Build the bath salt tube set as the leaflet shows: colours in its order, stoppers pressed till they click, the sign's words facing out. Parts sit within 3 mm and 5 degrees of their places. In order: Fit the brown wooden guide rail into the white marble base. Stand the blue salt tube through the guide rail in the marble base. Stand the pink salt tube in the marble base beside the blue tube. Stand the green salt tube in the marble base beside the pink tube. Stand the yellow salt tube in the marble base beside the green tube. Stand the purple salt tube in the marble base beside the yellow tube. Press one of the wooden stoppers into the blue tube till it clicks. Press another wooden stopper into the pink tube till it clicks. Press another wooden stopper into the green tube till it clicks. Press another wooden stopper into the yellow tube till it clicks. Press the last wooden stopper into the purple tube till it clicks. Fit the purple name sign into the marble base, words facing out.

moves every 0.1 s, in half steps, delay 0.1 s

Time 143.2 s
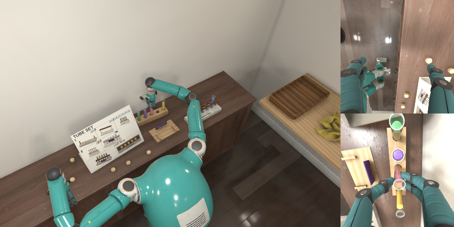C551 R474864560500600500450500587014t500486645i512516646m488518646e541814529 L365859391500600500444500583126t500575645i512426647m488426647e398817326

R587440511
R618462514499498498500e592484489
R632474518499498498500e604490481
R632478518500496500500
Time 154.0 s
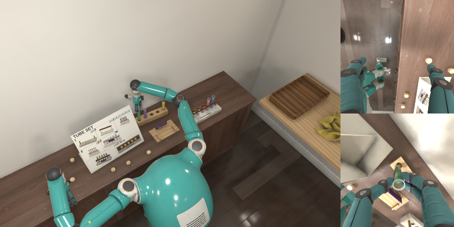C551 R451856546500600500509500600014t500485645i512515646m488517646e521812524 L365859391500600500444500583126t500575645i512426647m488426647e398818326

R572428456499484498500
R591452471500482500500
R604474497500480500500
R613492518499480498500
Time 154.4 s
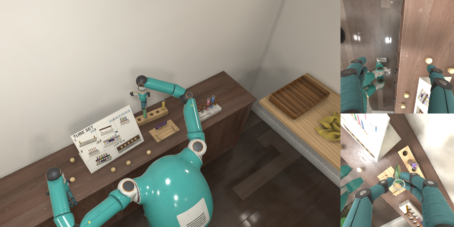C551 R465840537499600501498499600014t500485645i512515646m488517646e536804525 L365859391500600500444500583126t500575645i512426647m488426647e398818326

R618502532499480498500
R619506537499482498500e604512494
R617508538499484498500e599508485
R616508536500482500500
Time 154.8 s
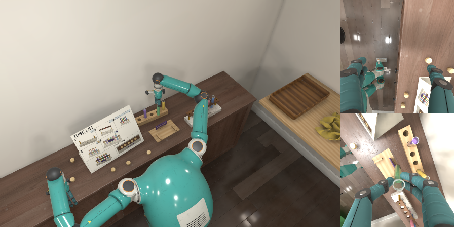C551 R490840542500600500483500599014t500485645i512515646m488517646e558806525 L365859391500600500444500583126t500575645i512426647m488426647e398818326

R616506536502482499500
R617506538500482497500
R614506538499482498500
R616506536500484500500
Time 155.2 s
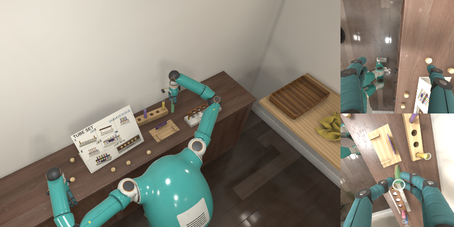C551 R515841550500600500470500595014t500485645i512515646m488517646e578810520 L365859391500600500444500583126t500575645i512426647m488426647e398818326

R617506538502484499500
R617506538502482499500
R616506536502482499500
R616506536502482499500
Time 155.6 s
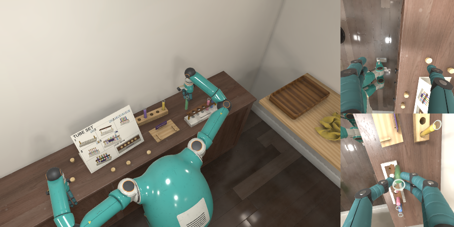C551 R541843558500600500458500591014t500485645i512515646m488517646e592813513 L365859391500600500444500583126t500575645i512426647m488426647e398818326

R609506534500484500500
R599506532502484499500
R576504525500488497500
R551502518500492497500
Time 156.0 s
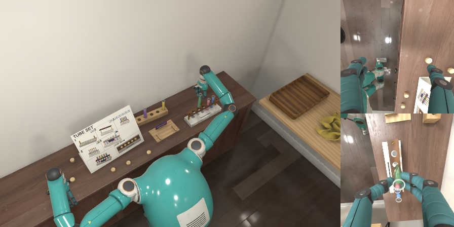C551 R564844566499600500447500585014t500485645i512515646m488517646e600814506 L365859391500600500444500583126t500575645i512426647m488426647e398818326

R525502508
hold
hold
hold
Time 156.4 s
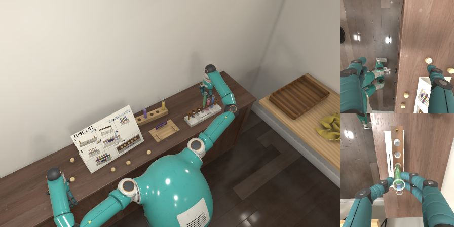C551 R571845568500600500444501583014t500485645i512515646m488517646e601814506 L365859391500600500444500583126t500575645i512426647m488426647e398818326

hold
hold
hold
R501508502501500502500
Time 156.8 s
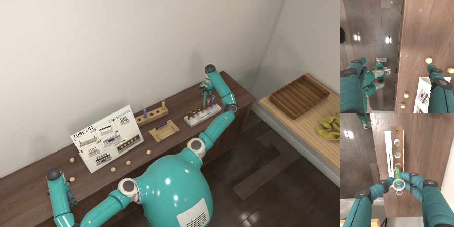C551 R571845568501600500444501583014t500485645i512515646m488517646e601814506 L365859391500600500444500583126t500575645i512426647m488426647e398818326

R500518503503500503500
R501524502
R500526500
R500530500
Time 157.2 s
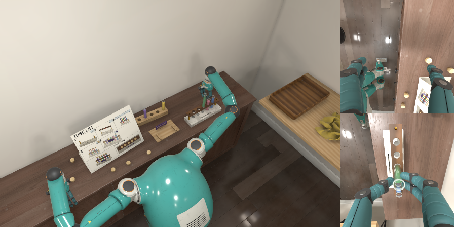C551 R571849568499600501444499583014t500485645i512515646m488517646e602814504 L365859391500600500444500583126t500575645i512426647m488426647e398818326

R500536500
R500546500
R500550500
R499542498
